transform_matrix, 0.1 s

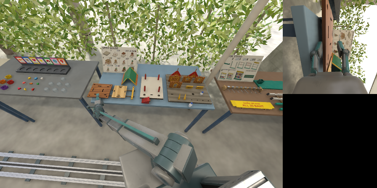R 794 324 16, 98 -7 -16, 16 -1 99, 44. Base. Camera 25 144 909, 58 -21 -79, -34 -94 0
matrix: 0.073 0.159 0.985 0.794 0.997 -0.009 -0.072 0.324 -0.003 0.987 -0.159 0.016; gripper: 0.044
base: 0.000 0.000 0.000

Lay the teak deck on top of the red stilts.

matrix: 0.073 0.152 0.986 0.805 0.997 -0.007 -0.073 0.323 -0.004 0.988 -0.152 0.016
